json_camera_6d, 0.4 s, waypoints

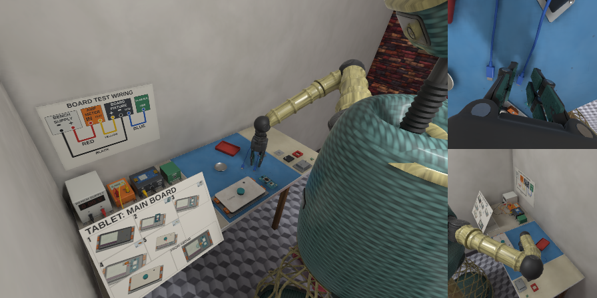R 180 69 1286, -6 83 55, 95 21 -23, 29. Base. Camera 853, 4 -81 -59
{"arm": {"position": [0.180, 0.069, 1.286], "rotation": [0.305, -0.509, 0.805, 0.951, 0.213, -0.226], "gripper": 0.029}, "base": [0.000, 0.000, 0.000]}

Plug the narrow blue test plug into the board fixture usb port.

{"arm": {"position": [0.177, 0.081, 1.288], "rotation": [0.315, -0.676, 0.667, 0.949, 0.214, -0.231], "gripper": 0.029}, "base": [0.000, 0.000, 0.000]}
